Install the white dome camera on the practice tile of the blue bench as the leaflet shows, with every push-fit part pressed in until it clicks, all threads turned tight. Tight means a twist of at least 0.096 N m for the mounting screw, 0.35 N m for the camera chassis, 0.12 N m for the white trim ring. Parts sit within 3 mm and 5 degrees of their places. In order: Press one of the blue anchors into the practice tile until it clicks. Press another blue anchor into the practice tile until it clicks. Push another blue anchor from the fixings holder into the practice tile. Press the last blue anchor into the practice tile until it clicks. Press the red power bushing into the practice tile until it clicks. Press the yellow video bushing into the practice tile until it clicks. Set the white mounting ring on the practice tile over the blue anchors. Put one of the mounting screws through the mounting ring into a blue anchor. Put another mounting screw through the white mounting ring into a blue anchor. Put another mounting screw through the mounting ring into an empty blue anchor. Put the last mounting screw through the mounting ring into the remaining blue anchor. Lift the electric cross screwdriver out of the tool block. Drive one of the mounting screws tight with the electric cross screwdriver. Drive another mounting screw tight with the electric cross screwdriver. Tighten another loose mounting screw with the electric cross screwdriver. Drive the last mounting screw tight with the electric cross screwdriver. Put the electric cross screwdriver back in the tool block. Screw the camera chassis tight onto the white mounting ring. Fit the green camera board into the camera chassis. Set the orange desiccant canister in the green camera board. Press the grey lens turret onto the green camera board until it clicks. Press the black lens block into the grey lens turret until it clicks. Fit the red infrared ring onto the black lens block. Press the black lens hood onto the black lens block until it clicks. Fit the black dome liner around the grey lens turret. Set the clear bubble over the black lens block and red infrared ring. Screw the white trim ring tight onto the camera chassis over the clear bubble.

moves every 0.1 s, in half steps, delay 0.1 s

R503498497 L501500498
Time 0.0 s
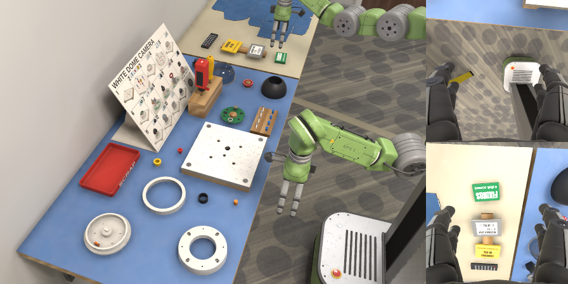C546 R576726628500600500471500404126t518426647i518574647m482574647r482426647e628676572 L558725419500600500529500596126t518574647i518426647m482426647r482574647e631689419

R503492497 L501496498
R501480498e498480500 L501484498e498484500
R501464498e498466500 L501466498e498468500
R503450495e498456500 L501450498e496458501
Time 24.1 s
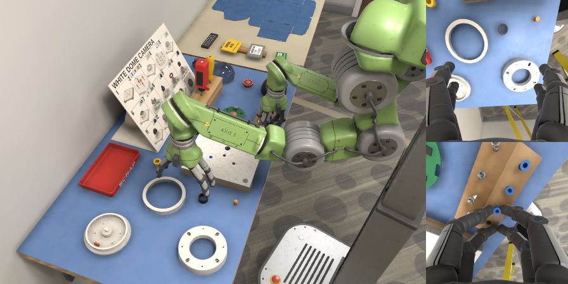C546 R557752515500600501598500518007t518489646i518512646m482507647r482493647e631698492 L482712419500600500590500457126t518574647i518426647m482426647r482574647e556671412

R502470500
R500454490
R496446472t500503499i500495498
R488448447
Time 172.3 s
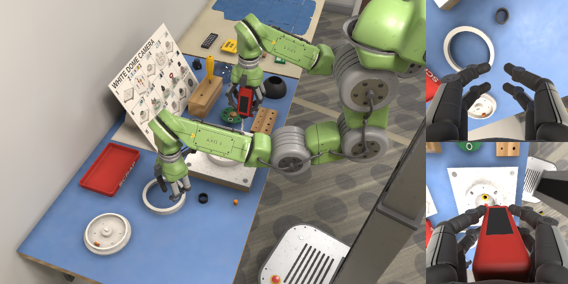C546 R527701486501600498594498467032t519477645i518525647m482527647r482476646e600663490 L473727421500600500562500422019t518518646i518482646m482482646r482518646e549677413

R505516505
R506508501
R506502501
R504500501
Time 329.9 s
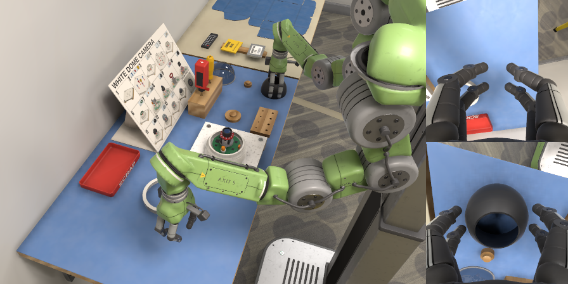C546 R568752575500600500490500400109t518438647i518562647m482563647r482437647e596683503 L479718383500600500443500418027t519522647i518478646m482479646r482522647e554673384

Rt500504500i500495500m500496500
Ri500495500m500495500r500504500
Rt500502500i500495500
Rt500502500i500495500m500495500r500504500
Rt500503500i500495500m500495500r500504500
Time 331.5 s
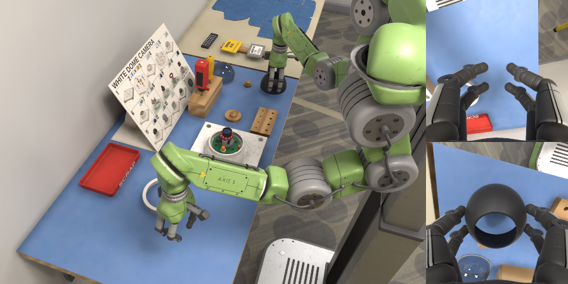C546 R565741569500600501490501400091t518445647i518552647m482551647r482444647e597681498 L479717383500600500443500418027t519522647i518478646m482479646r482522647e554673384

R450462409
R447466406
R444466408
R441468413
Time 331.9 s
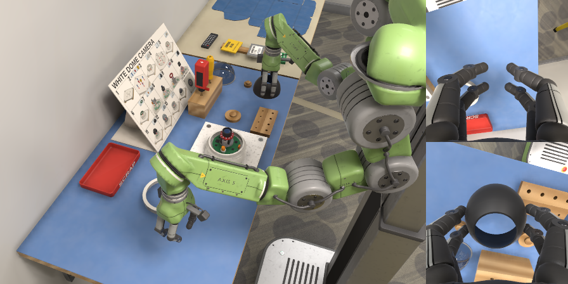C546 R554734550500600501490501400090t518445647i518552647m482551647r482445647e599681487 L479718383500600500443500418027t519522647i518478646m482479646r482522647e554673384

R436468418
R430468422
R425466425498500500500
R421468426
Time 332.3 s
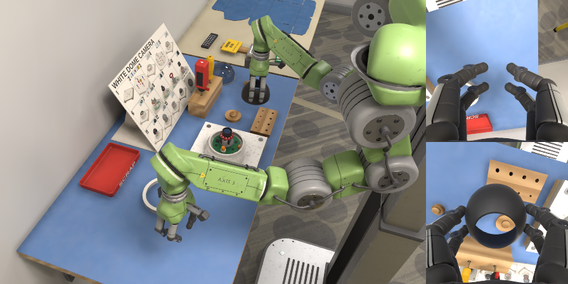C546 R540727534500600501490501400090t518445647i518552647m482551647r482445647e597680485 L479718383500600500443500418027t519522647i518478646m482479646r482522647e554673384

R423468426
R428468422498500500500
R441466415
R453466406
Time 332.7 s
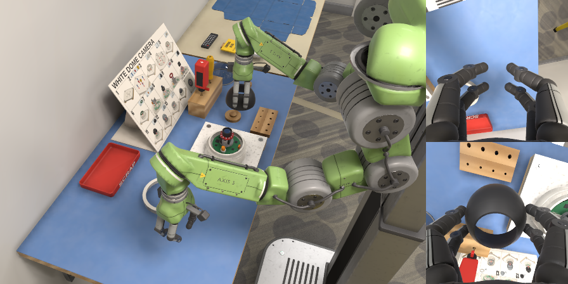C546 R525721518501600501490501400090t518445647i518551647m482551647r482445647e592677484 L479718383500600500443500418027t519522647i518478646m482479646r482522647e554673384

R469466401
R482466397
R488466396
R486466394
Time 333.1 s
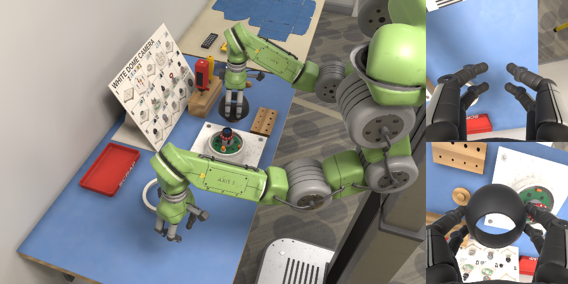C546 R520714497500600501490501400090t518445647i518551647m482551647r482445647e591675480 L479718383500600500443500418027t519522647i518478646m482479646r482522647e554673384

R482482404
R473510420
R475542444
R488566474
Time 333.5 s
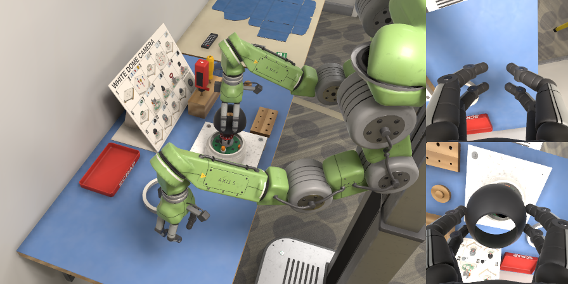C546 R514717479501600501490501400090t518445647i518551647m482551647r482445647e587677478 L479718383500600500443500418027t519522647i518478646m482479646r482522647e554673384

R499568494
R504552501
R504532501
R504518501
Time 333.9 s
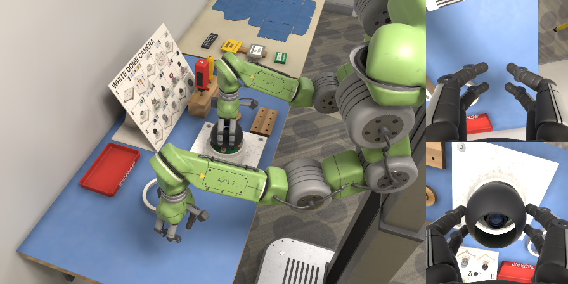C546 R514726479500600500490500400090t518445647i518551647m482551647r482445647e588684477 L479718383500600500443500418027t519522647i518478646m482479646r482522647e554673384

R502510501
hold
R500502500
hold
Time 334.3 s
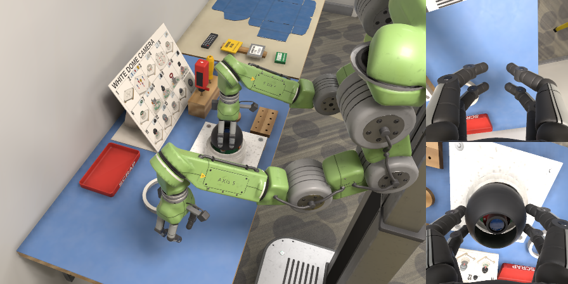C546 R514728479500600500490500400090t518445647i518551647m482551647r482445647e589684478 L479718383500600500443500418027t519522647i518478646m482479646r482522647e554673384

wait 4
R504498501
hold
hold
hold
R502504500
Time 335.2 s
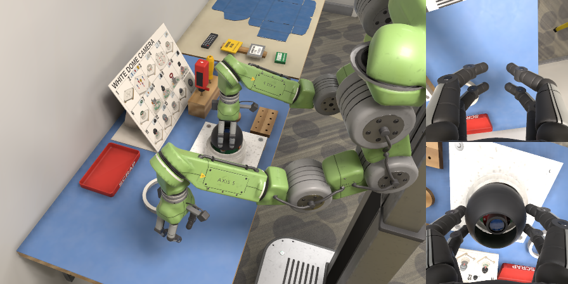C546 R514728479500600500490500400090t518445647i518551647m482551647r482445647e589685477 L479718383500600500443500418027t519522647i518478646m482479646r482522647e554673384

R501510498
R501516496502500501500
R501516498
R502518500
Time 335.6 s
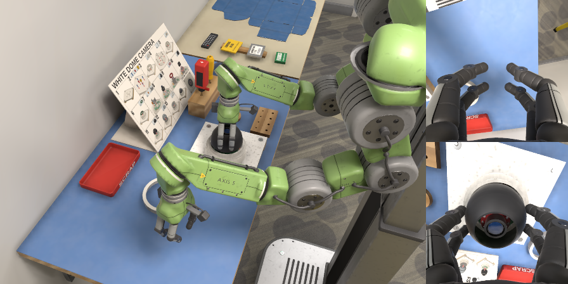C546 R514731479500600501490501400090t518445647i518551647m482551647r482445647e589686477 L479718383500600500443500418027t519522647i518478646m482479646r482522647e554673384

R502518501
R504516501
R502512501
hold
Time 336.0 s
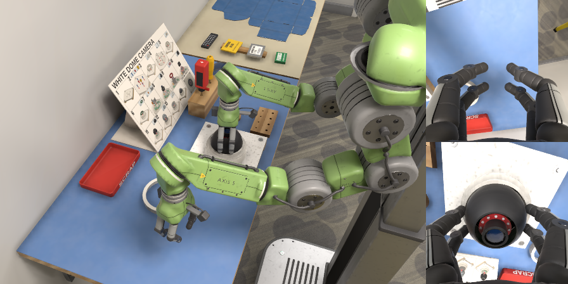C546 R514734479500600501490501400090t518445647i518551647m482551647r482445647e590687477 L479718383500600500443500418027t519522647i518478646m482479646r482522647e554673384

R502502500
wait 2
Rt500503500i500496500m500497500r500504500
R502502500t500501500i500499500m500499500r500501500
Rt500499500i500501500m500501500r500499500
R502500500t500499500i500501500m500501500r500499500
R502498501t500498500i500502500m500502500r500498500
R502494501t500497500i500503500m500503500r500498500
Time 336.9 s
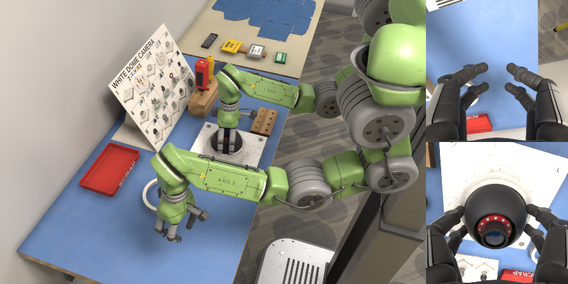C546 R514734479499600501490501400093t518443647i518553646m482552647r482443647e590687477 L479718383500600500443500418027t519522647i518478646m482479646r482522647e554673384

R502478500t500494500i500508500m500508500r500494500
R502460500t500490500i500513500m500513500r500489500
R502440500t500490500i500514500m500514500r500488500
R502426501r500493500
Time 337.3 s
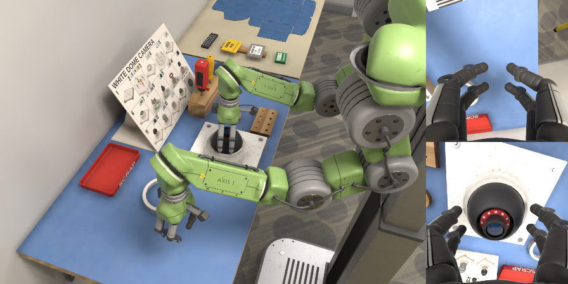C546 R514727479499600501490501400115t518434647i518565647m482564647r482432647e589685477 L479718383500600500443500418027t519522647i518478646m482479646r482522647e554673384

R505414511r500499500
R510416524
R515454554500496498500
R517498582
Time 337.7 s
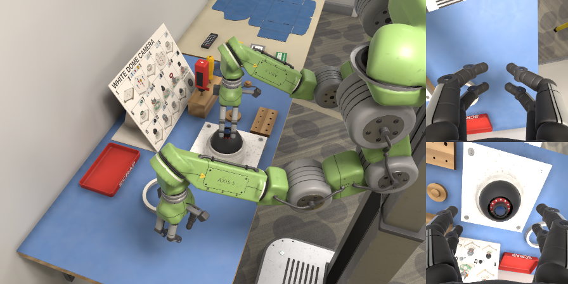C546 R516712484499600501491501400123t518431647i518570646m482569647r482431647e588676478 L479718383500600500443500418027t519522647i518478646m482479646r482522647e554673384

R515516599500496498500
R508510605500496500500
R506506605500494500500
R510506603
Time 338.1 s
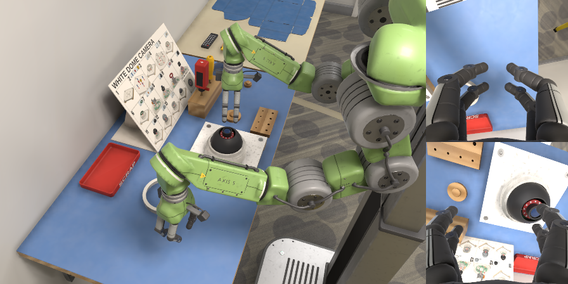C546 R517715505500600500495500400123t518431647i518569646m482569647r482431647e587676483 L479718383500600500443500418027t519522647i518478646m482479646r482522647e554673384

R513514600502496500500
R519522598502496500500
R523528597502494501500
R524532593502494501500
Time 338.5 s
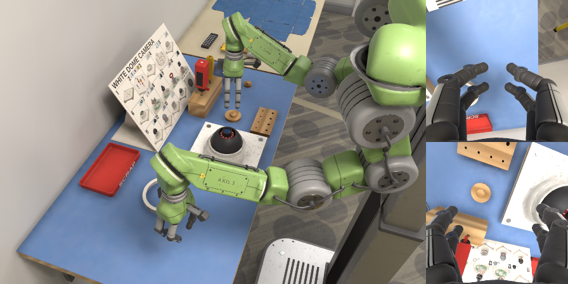C546 R521719526500600499498499400123t518431647i518569646m482569647r482431647e585677489 L479718383500600500443500418027t519522647i518478646m482479646r482522647e554673384

R523534583
R522532569502496500500
R519526553
R513518540
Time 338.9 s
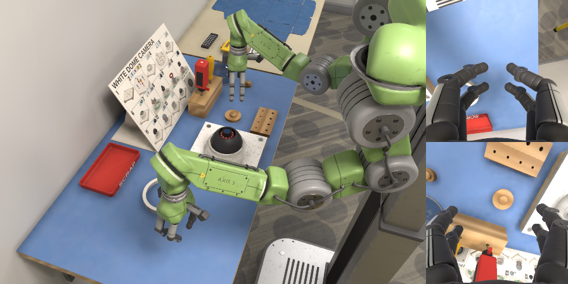C546 R525726541501600500501499400123t518431647i518569646m482569647r482431647e584679495 L479718383500600500443500418027t519522647i518478646m482479646r482522647e554673384

R509510521500498502500
hold
hold
hold
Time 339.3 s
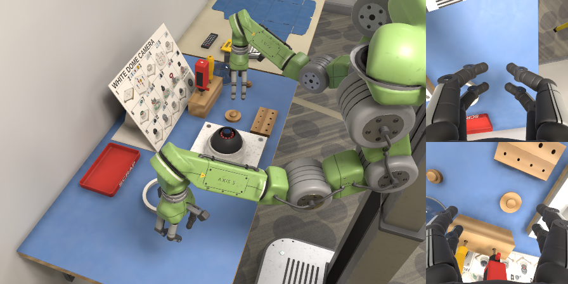C546 R526727544500600499502499400123t518431647i518569646m482569647r482431647e584679496 L479718383500600500443500418027t519522647i518478646m482479646r482522647e554673384

hold
hold
R500500498
hold
hold
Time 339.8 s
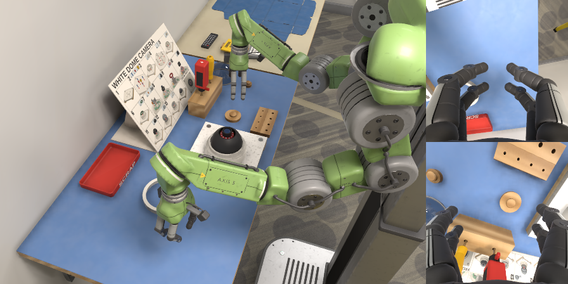C546 R525728544500600500502500400123t518431647i518569646m482569647r482431647e584679495 L479718383500600500443500418027t519522647i518478646m482479646r482522647e554673384

hold
B502496500
B507486500
B514472500
B521459500
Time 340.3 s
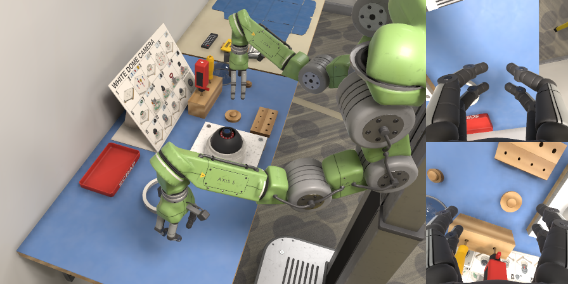C546 R525726547500600501502501400123t518431647i518569646m482569647r482431647e583679502 L479718387500600501444501417027t519522647i518478646m482479646r482522647e553673390

B524453500
B524453500
B520461500
R504492489502500500500 B513473501
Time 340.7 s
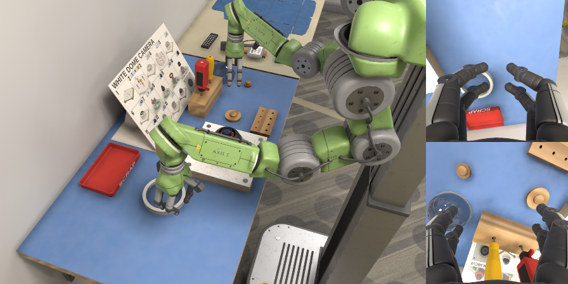C546 R522729570500600499502499400123t518431647i518569646m482569647r482431647e580679522 L476717410500600500443500418027t519522647i518478646m482479646r482522647e550673410

hold
R505488476
hold
hold
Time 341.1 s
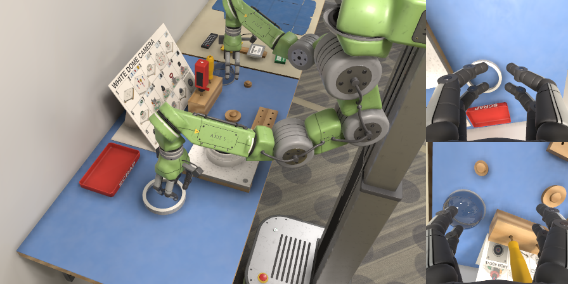C546 R522727573500600500502500400123t518431647i518569646m482569647r482431647e581679524 L476717412500600500444500417027t519522647i518478646m482479646r482522647e551674413

hold
hold
hold
hold
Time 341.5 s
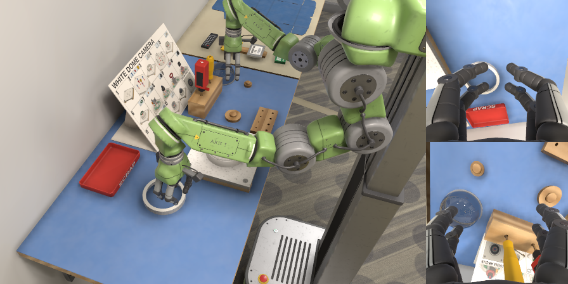C546 R521728573500600500502500400123t518431647i518569646m482569647r482431647e580679525 L475718413500600500444500417027t519522647i518478646m482479646r482522647e550673413

hold
hold
R501496496
R496498511500496500500
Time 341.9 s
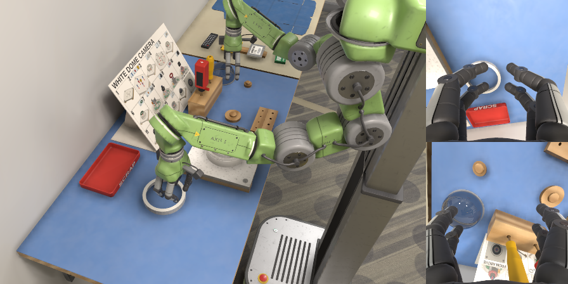C546 R522727573500600500502500400123t518431647i518569646m482569647r482431647e580679525 L476717412500600500444500417027t519522647i518478646m482479646r482522647e551673413

R492500528500492500500
R490498543500488500500
R487498550500484500500
R486498557500480502500
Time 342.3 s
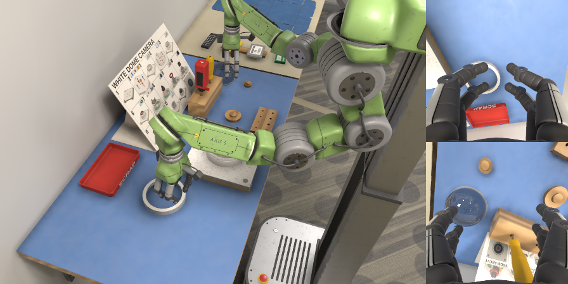C546 R520727579500600500509500400123t518431647i518569646m482569647r482431647e576677530 L475718413500600500444500417027t519522647i518478646m482479646r482522647e550673413

R485498559502478501500
R485502557502478501500
R485508551502480501500
R488516544500486502500
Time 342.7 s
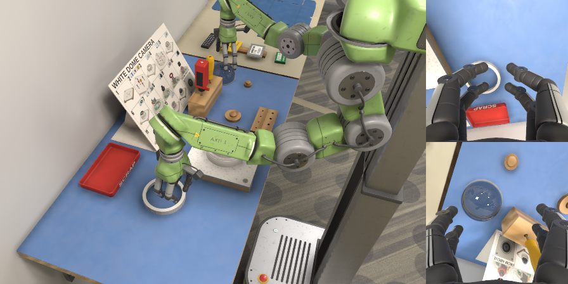C546 R516728591500600500524500403123t518431647i518569646m482569647r482431647e570673539 L475718412500600500444500417027t519522647i518478646m482479646r482522647e551673413

R490524535
R495528524
R500526510
R502514500
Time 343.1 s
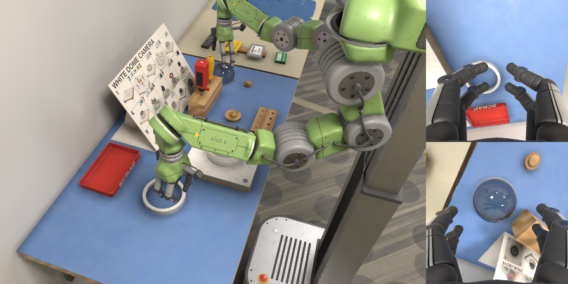C546 R514733598500600499528499404123t518431647i518569646m482569647r482431647e568673543 L475718413500600500444500417027t519522647i518478646m482479646r482522647e551673413

hold
R501498498502500500500
R501500498
hold
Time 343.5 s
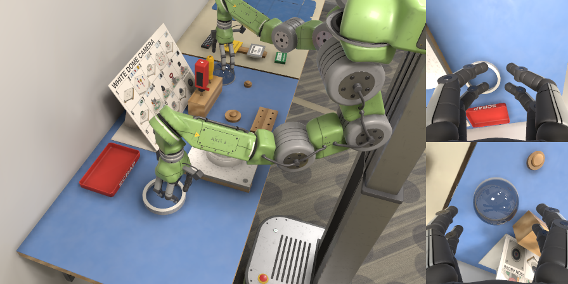C546 R514734598500600500528500404123t518431647i518569646m482569647r482431647e568673542 L476718412500600500444500417027t519522647i518478646m482479646r482522647e551673413

hold
hold
R504498499
R504498501
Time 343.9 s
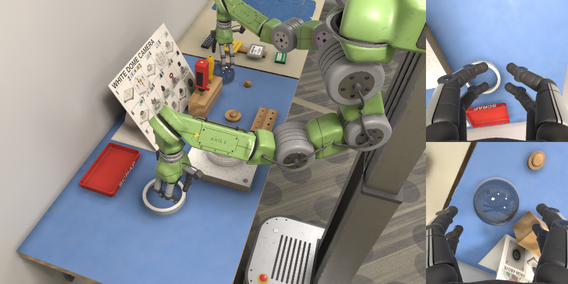C546 R514735598500600500528500404123t518431647i518569646m482569647r482431647e568673542 L475718413500600500444500417027t519522647i518478646m482479646r482522647e551673413

hold
hold
hold
R500516500
R498534500498502500500
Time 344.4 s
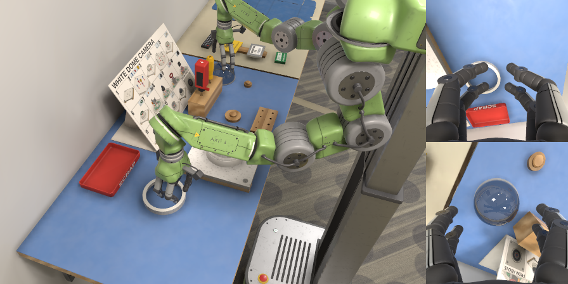C546 R514735598500600501528501404123t518431647i518569646m482569647r482431647e568674543 L475718413500600500444500417027t519522647i518478646m482479646r482522647e551673413

R500550500
R500554500
R502558500
R502554500
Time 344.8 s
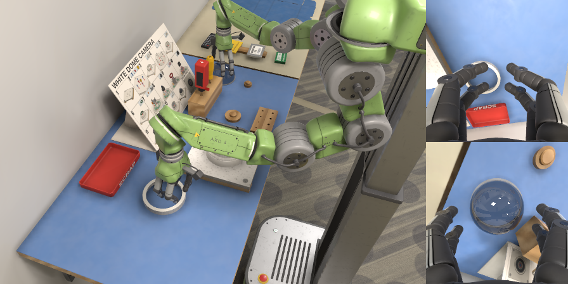C546 R514746599500600499527499404123t518431647i518569646m482569647r482431647e567676544 L475718413500600500444500417027t519522647i518478646m482479646r482522647e551673413

R503544497
R503534497
R501516498
R501504498
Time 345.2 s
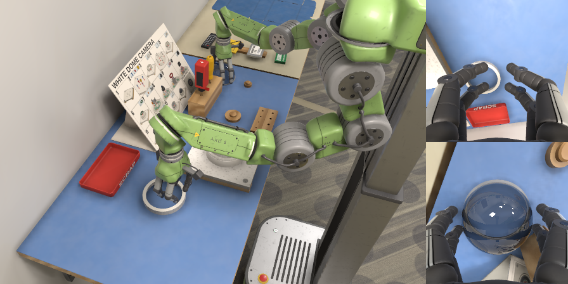C546 R514755599500600499527499404123t518431647i518569646m482569647r482431647e566677544 L475718413500600500444500417027t519522647i518478646m482479646r482522647e551673413

hold
hold
Rt500505500i500494500m500495500r500504500
hold
Rt500505500
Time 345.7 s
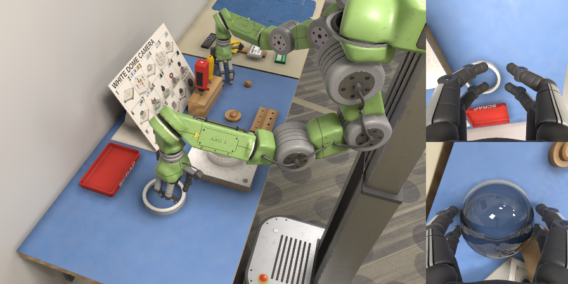C546 R514755599500600500527500404114t518435647i518565647m482565647r482435647e566677544 L475718413500600500444500417027t519522647i518478646m482479646r482522647e551673413

Ri500495500m500496500r500503500
Rt500502500i500495500m500496500r500503499
Rt500502500i500495500m500496500r500503499
Rt500503500i500495500m500496500r500503500
Rt500503500i500499500m500496500r500501500
Rt500499500i500499500m500500499
Rt500504501i500492501m500494501r500509501
Rt500509502i500484502m500486502r500516502
Rt500513502i500479502m500480502r500521502
R504488499i500480501
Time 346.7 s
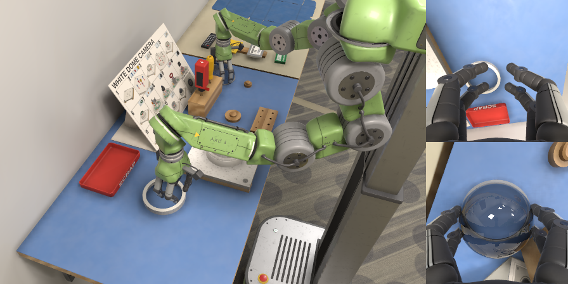C546 R514755599500600500527500404102t518439647i518557647m482558647r482440647e566677544 L475718413500600500444500417027t519522647i518478646m482479646r482522647e551673413

R505468497t500512501m500482501
R515446492m500483501
R528430487
R546422477
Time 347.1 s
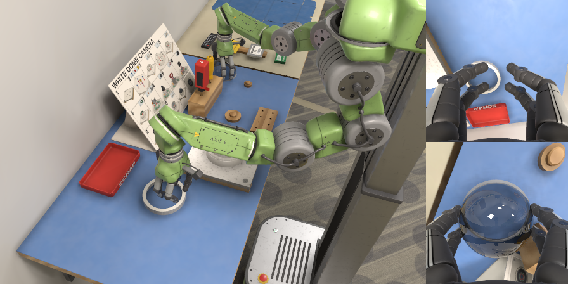C546 R516746598499600500527500404102t519440647i518557647m482558647r482440647e570678541 L475718413500600500444500417027t519522647i518478646m482479646r482522647e551673413

R558418468
R556424450
R542434426
R525450406
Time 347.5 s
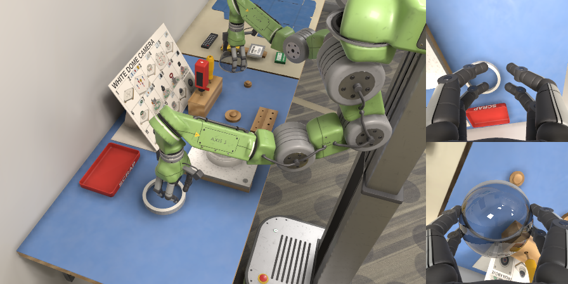C546 R527730588499600501527501404102t519440647i518557647m482558647r482440647e580679531 L476717413500600500444500417027t519522647i518478646m482479646r482522647e551673413

R508466395
R497478390
R488484388
R486488388
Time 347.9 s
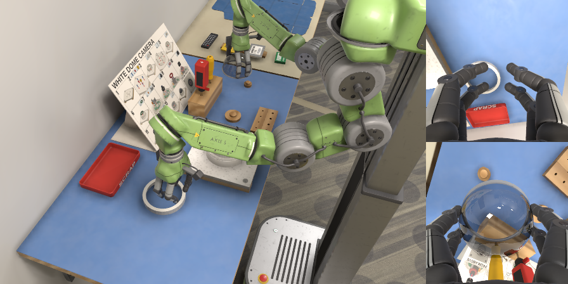C546 R527724566499600501527501404102t519440647i518557647m482558647r482440647e586680519 L475718412500600500444500417027t519522647i518478646m482479646r482522647e550673413

R484488389
R484486389
R484482389
R486478388
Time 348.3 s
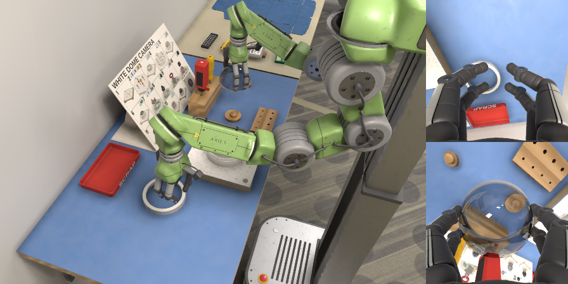C546 R523721543500600501527501404102t519440647i518557647m482558647r482440647e591680512 L475718412500600500444500417027t519522647i518478646m482479646r482522647e550673413

R487472390
R487472390
R487472392500498500500
R487476390
